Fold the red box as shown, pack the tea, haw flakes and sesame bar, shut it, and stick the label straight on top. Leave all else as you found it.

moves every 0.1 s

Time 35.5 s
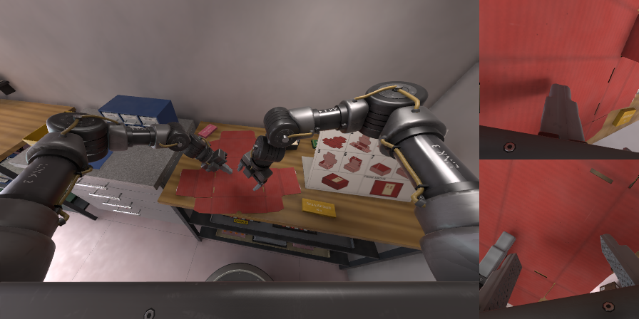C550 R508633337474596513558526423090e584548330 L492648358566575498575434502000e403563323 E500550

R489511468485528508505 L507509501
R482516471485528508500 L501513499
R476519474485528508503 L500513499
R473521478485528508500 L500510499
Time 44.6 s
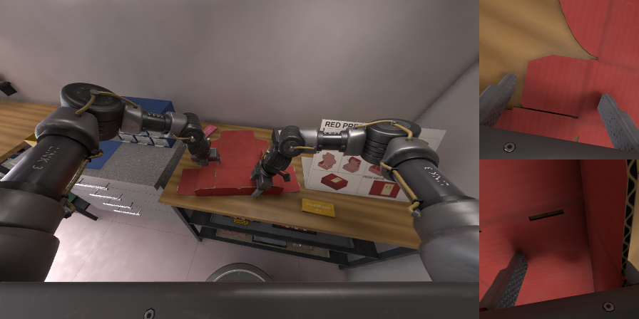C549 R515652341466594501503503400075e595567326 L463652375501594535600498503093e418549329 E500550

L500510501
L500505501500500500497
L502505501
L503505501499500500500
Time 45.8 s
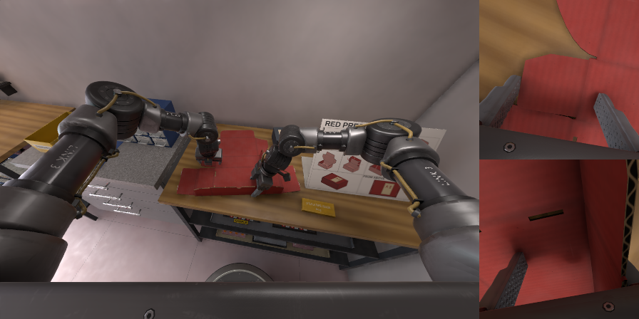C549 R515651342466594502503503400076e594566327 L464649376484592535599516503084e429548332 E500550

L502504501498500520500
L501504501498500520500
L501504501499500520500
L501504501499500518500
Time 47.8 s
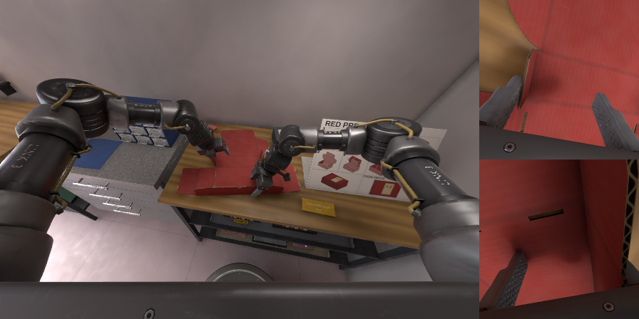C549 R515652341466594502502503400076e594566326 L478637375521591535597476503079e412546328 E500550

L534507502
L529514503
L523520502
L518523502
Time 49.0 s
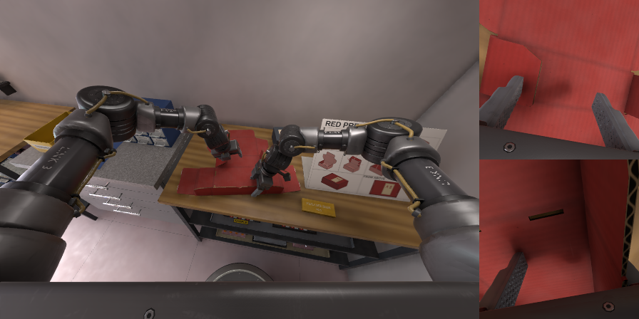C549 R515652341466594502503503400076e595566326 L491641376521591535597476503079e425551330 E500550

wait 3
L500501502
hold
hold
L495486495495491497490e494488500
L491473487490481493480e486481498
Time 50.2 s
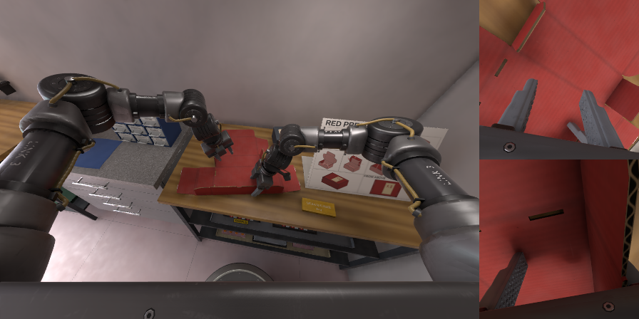C549 R515651341466594502503503400076e595566326 L484628365523594526584468543049e414543328 E500550

L469500464486474491500
L468500464486475491490
L469500465486475491500
L469501464486475491490
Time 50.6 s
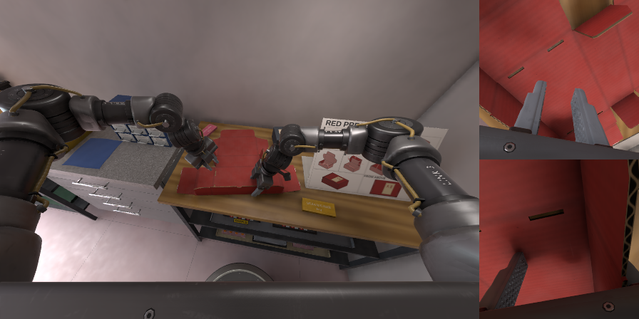C549 R515651341466594502503503400076e595566326 L472627351527595518559469574030e397546323 E500550

L469501464486475491500e456505477
L471501464486475491490
L475503463486475491500
L479507461486475491491
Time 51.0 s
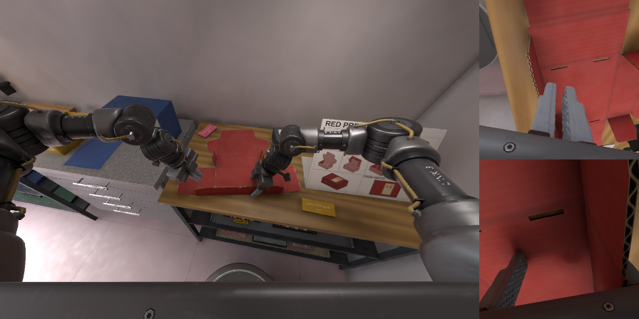C549 R515652341466594502503503400076e595566326 L461628335534593511525479595009e380550312 E500550

L484509460487476491500
L489511461488477492500
L494508475492485494500
L498504491496494498500
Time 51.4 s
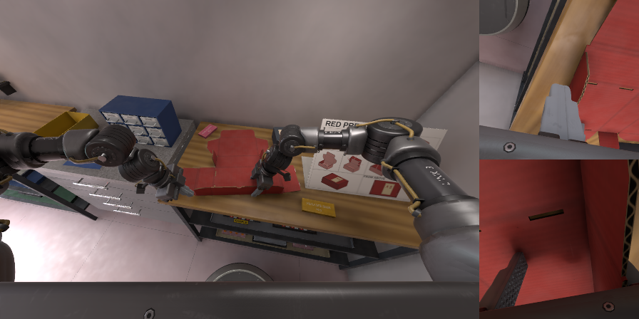C549 R515652342466594502503503400076e595566326 L456631320541591509495493600000e369556303 E500550

hold
hold
hold
hold
hold
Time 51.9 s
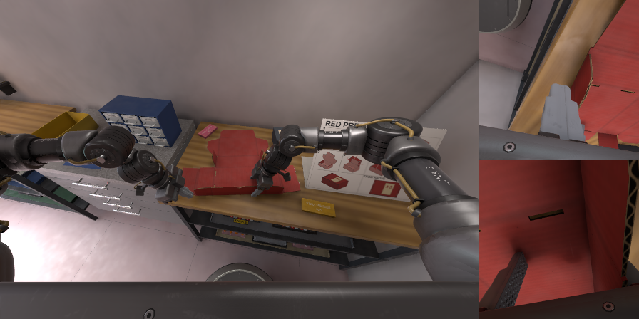C549 R515652341466594502503503400076e595566326 L456631320541591508494494600000e369556302 E500550

hold
L499501503
hold
hold
hold
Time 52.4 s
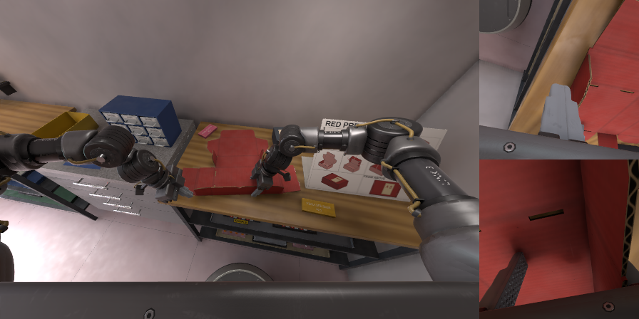C549 R515652341466594502503503400076e595566326 L456631320541591508494494600000e369556302 E500550

L509517503499500499500
L516532506e513521510
L513534511e515521510
L504522518e508511505
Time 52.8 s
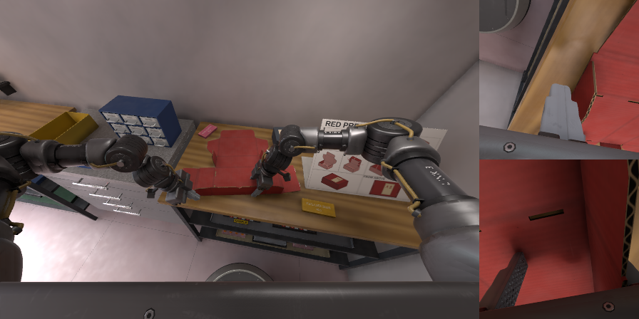C550 R515652341466594502503503400075e595566326 L460641323542590507494495600000e372562305 E500550

L498510529e505503504
L498503539e507498507
L507499542e517496515
L517498539
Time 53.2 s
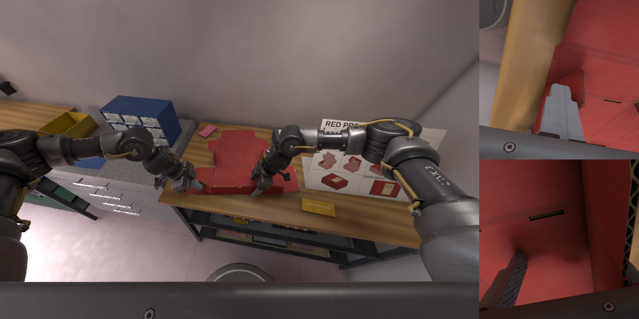C549 R515652342466594502503503400076e595566326 L461643337542590507494495600000e377562308 E500550

L528499530
L534499520
L536500507
L534501498
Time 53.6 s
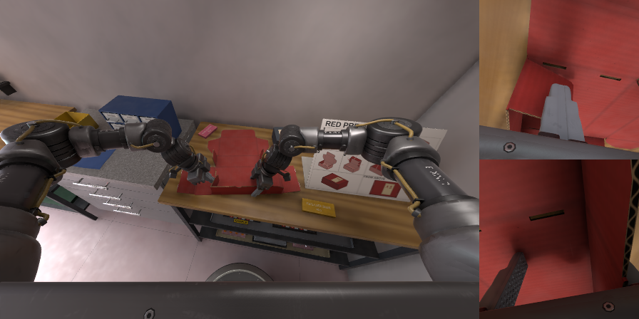C550 R515652342466594502503503400076e595566326 L474642343542591507494495600000e388563317 E500550

L529501492
L523502489
L515502488
L508501490500500499540
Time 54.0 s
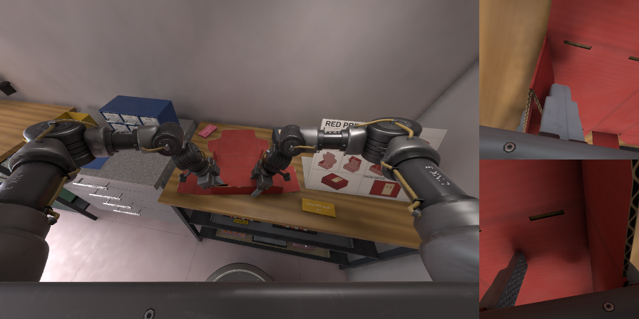C550 R515652342466594502503503400076e595566326 L482642338542590508494494600000e395565320 E500550

L495493500500500499540e493492498
L482484511500500500540
L472472514500500500540
L473467508499500500540
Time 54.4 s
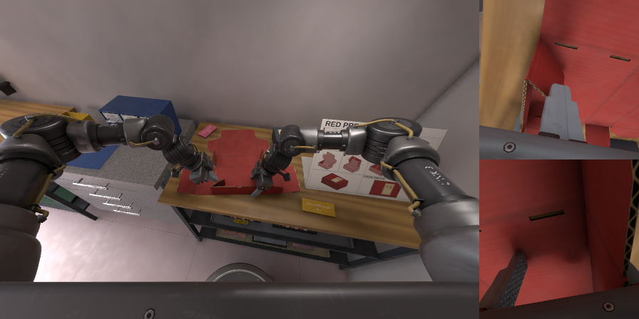C550 R515652342466594502503503400076e595567326 L475634340543590508494494600000e390559318 E500550

L495474498498500502540
L521488488497501504540
L539497483497502504540
L542498483497502504540
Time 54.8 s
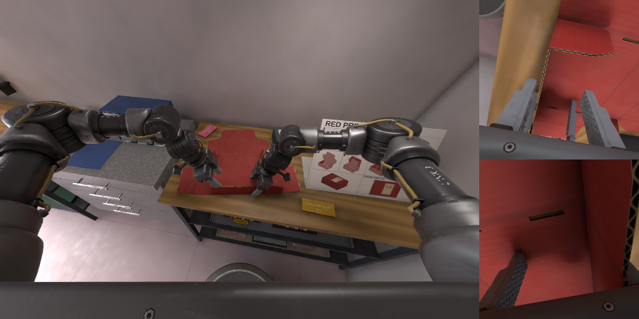C550 R515652341466594502503503400076e594567326 L483629335539592505496497600058e395554321 E500550

L540498482497501504500e547493519
L537501484497501504500e545493516
L529518493
L521535506
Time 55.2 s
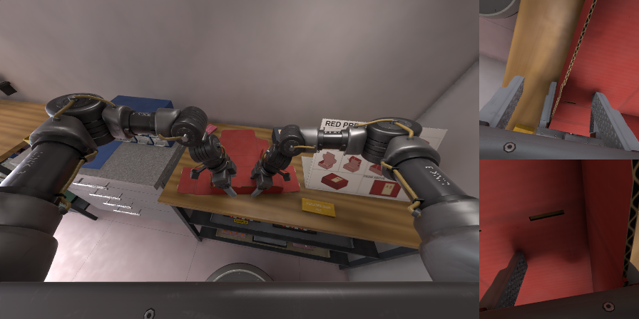C549 R515652342465594502503503400076e594566326 L495630330535594502497500600076e412553328 E500550

L514546518499500500500
L511545525
L508535525
L506524521
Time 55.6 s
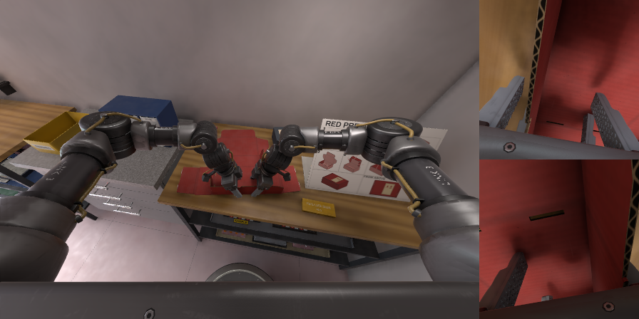C550 R515652341466594502503503400076e595566326 L501648339535594500497501600076e419565328 E500550

L504516514
R500508499 L503514508
R503501497 L501512503
R506491494 L500511502
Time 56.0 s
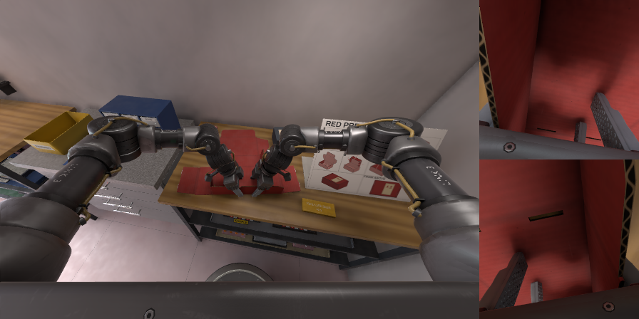C550 R516651341466594501503502400076e595566326 L502651341535594501497500600076e421568328 E500550

R511475490
R515461488
R519460487 L500510502
R521467487499500501480
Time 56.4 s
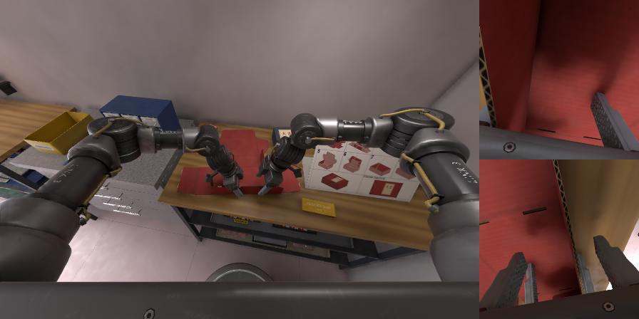C549 R522637336466594500503501400076e602559325 L502652342535594503497498600076e421568328 E500550

R523476488
R525482489500500502461e530485486 L500509501
R526489490500500503500
R527494490500500504460
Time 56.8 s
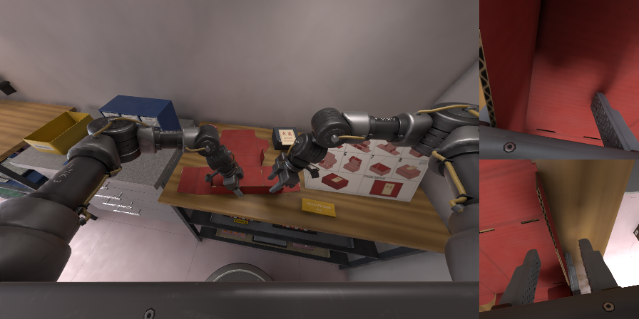C549 R531630331464593500502501400045e614553319 L502651341535594503497498600076e421568328 E500550

R526497490500500504500
R526500489501500503470
R525504488501500503500
R522507488
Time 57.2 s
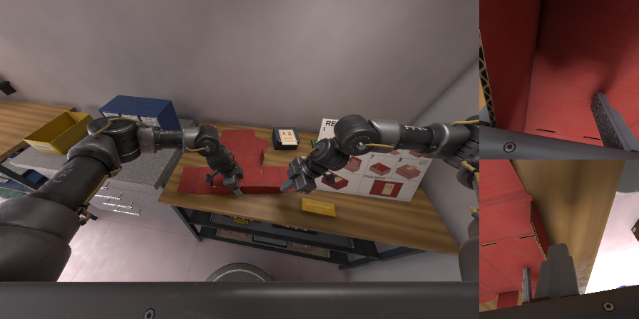C549 R542630325459591502502503400000e627554310 L502651341535594503497498600076e421568328 E500550

R515506493500500502500
hold
R501502502
hold
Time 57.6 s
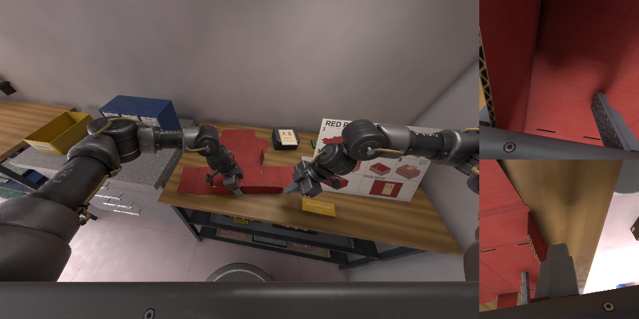C549 R545631324457590502502503400000e632555306 L502651341535594503497498600076e421568328 E500550

hold
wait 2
R500502503
hold
hold
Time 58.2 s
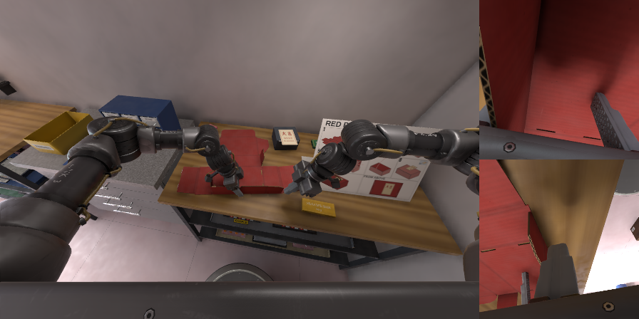C549 R544631324458591502502503400000e631555306 L502651341535594503497498600076e421568328 E500550

hold
R492518502501502500500
R484533502502503500500
R486534507502502500500
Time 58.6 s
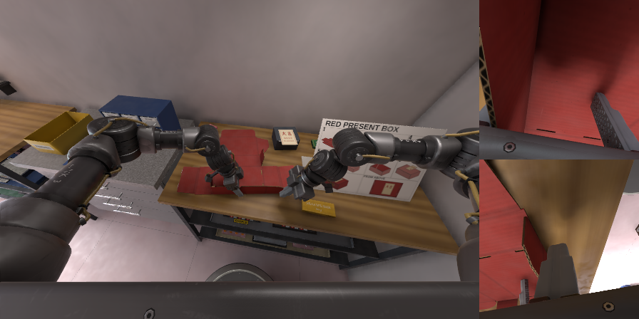C549 R540639324458591505500505400000e629560308 L502651341535594503496498600076e421568328 E500550

R494522516501501500500
R501510529e492501506
R500503539e489494510
R492499543
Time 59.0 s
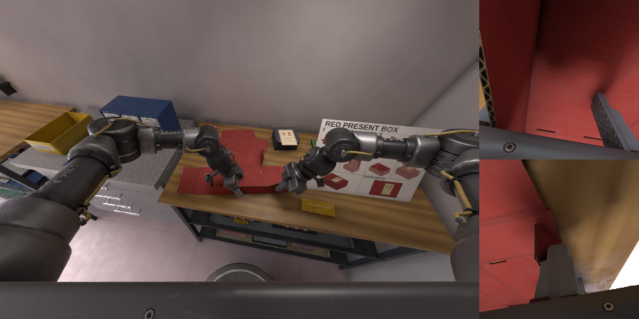C549 R539643336458590505499506400000e625563311 L502652342535594503496498600076e421568328 E500550

R482499537
R472499528
R466499519
R464500507
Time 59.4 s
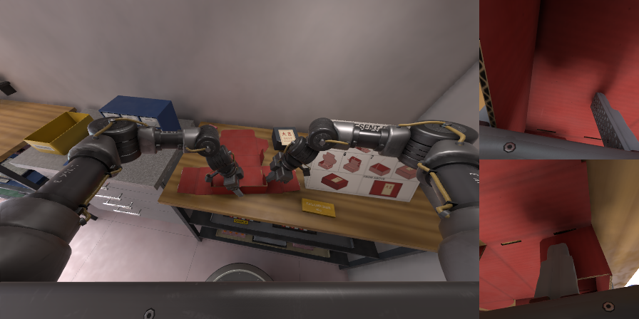C550 R528642345458591505499505400000e614563318 L502652342535594503496498600076e421568328 E500550

R466501498
R472502491
R478502487
R485502486
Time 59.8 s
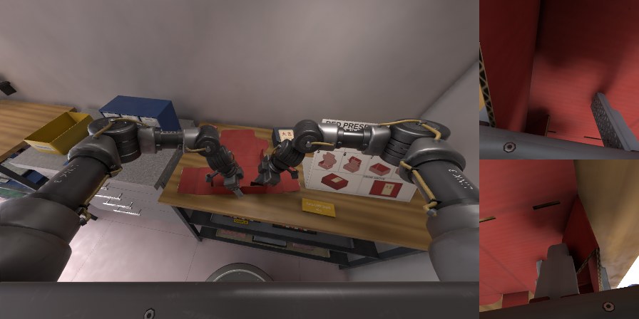C550 R518642341458591506499506400000e605565322 L502652342535594503496498600076e421568328 E500550

R492501490
R505493501e506492499
R517484513500500500522e513483497 L499509500
R524476518e518477495
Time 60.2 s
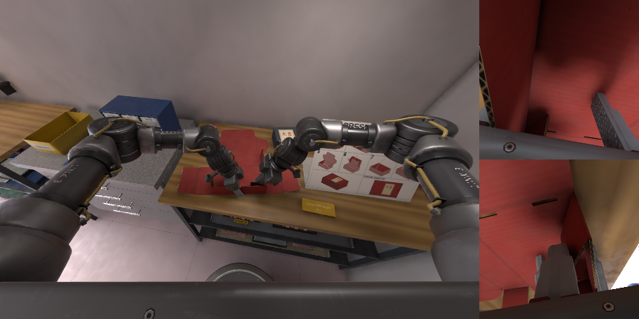C550 R520638342458591506499506400000e606562322 L502652342535594503496498600076e421568328 E500550

R523474518500500499540
R516477522500500496539
R510484530500500492540
R502492539500500489533
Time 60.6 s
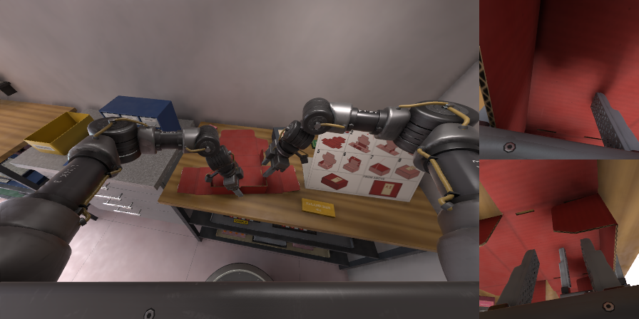C549 R526630351464593506500507400055e607554323 L502652342535594504497498600076e421568328 E500550

R498497546500500488540
R497501548500500487500
R500505547500500487533
R504511544500500487500
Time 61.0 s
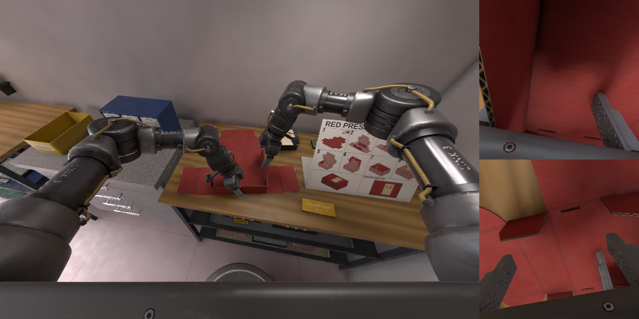C550 R526630367478597506501506400102e589548329 L502652342535594504497498600076e421568328 E500550

R508515540500500488500
R507512527501500492500
hold
hold
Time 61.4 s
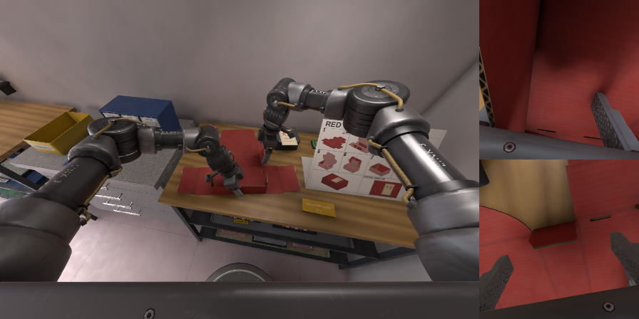C550 R528633377489599506502507400110e576548332 L502652342535594503497498600076e421568328 E500550

hold
hold
hold
R500502502
R500502501
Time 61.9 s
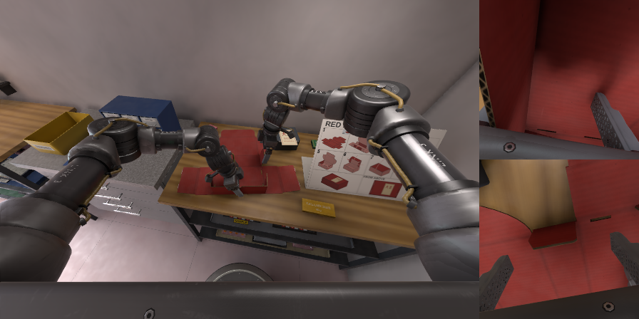C550 R528633377489599507502507400110e576548332 L502652342535594503497498600076e421568328 E500550

R499502501
hold
R500502502
hold
hold
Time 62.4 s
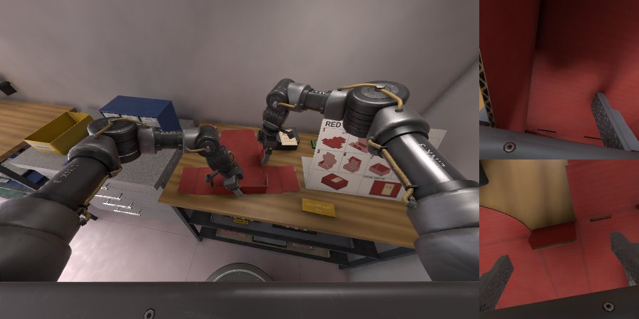C550 R527634377489599507502507400110e576548332 L502652342535594503497498600076e421568328 E500550

R500520500 L499509500497500501494
R501536498e497519501
R501539494499500500500
R501523493
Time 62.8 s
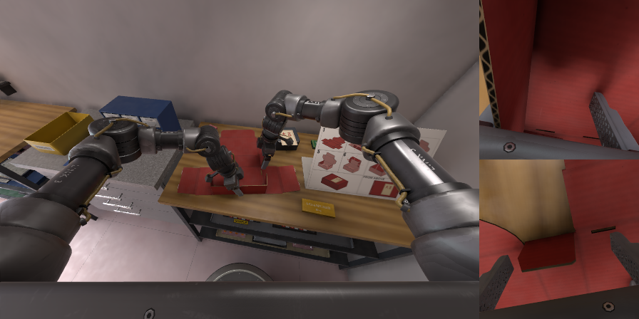C550 R528644376489599506502507400110e575554331 L502652342535594504497497600072e421568327 E500550

R500504489497500498500
R500488488495500496500
R500482486492499495500
R500482485492499496500e490481501
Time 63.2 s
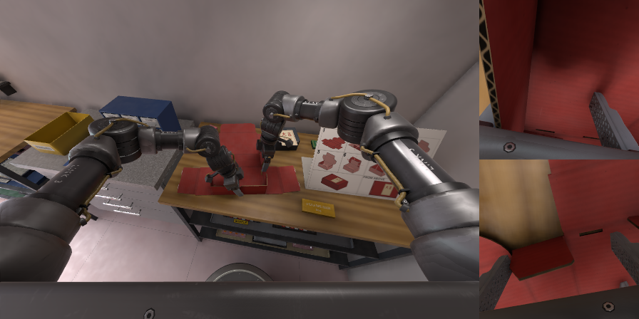C550 R528642372494600502502502400110e574552331 L502653342535594504497497600072e421568327 E500550

R501483483493499496500e490478501
R501484481494500495500e492477500
R501487480494500496500e496480500
R501491479494500497500e499485499
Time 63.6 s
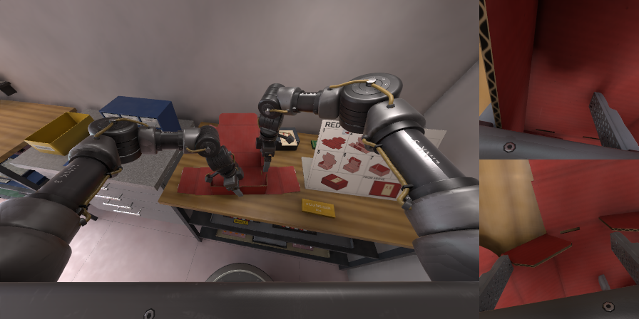C549 R528636366499600496502496400110e571544332 L502652342535594504497497600072e421569328 E500550

R501493478e506490499 Le503502500
R501496478e511495499
R501499477e513495499
R502501478e509491498
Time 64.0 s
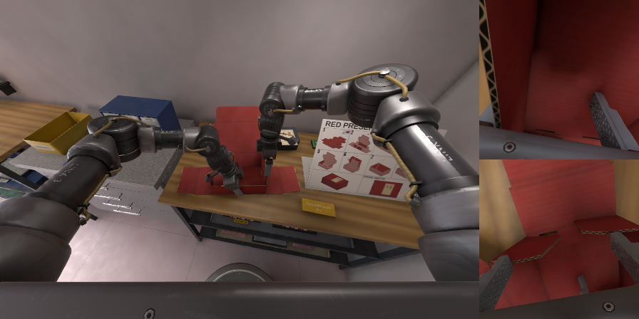C550 R528632358500600492502492400110e575540331 L502652342535594503497497600072e421567328 E500550

R501502485
hold
hold
hold
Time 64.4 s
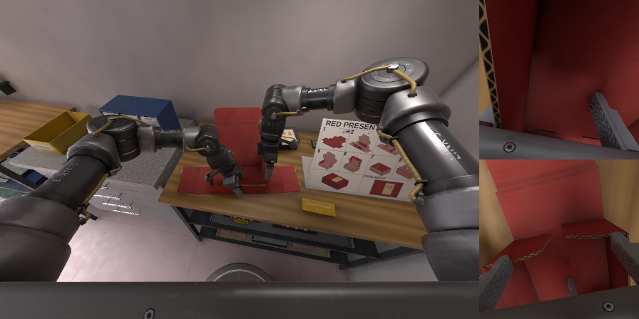C550 R528632353500600492502492400110e576537331 L502651342535594503497497600072e421567328 E500550

R500504492
R500507484499501500500
R500510479
R501512481500500500500
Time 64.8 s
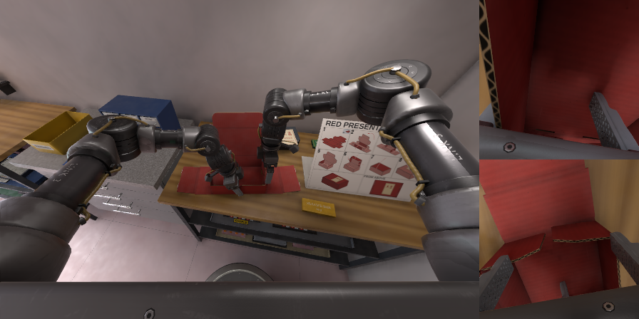C550 R528633349500600492501492400110e578538331 L502651342535594503497497600072e421567328 E500550

R501513488504500500500
R501513495509500500500
R497515496510500500500
R494515496509500500500
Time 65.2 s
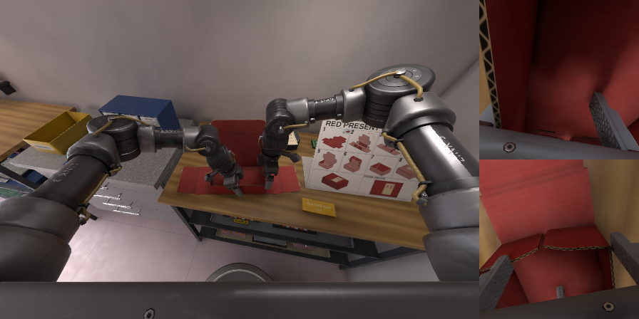C550 R528636346500600504501504400110e581540331 L502651342535594503497497600072e421567328 E500550

R491512497504499500500
R489510498
R488508500
R488508501 L500508499
